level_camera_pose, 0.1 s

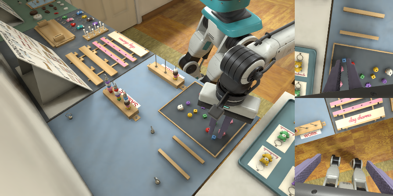R 35 303 824, 0 100 0, -30 0 95, 128. L 163 516 287, 0 100 0, -87 0 50, 16. Base. Camera 565, -6 77 64, 100 8 0
R509576456500600500470500595128 L541629322500600500413500550016 B500500500

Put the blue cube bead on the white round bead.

L541630322
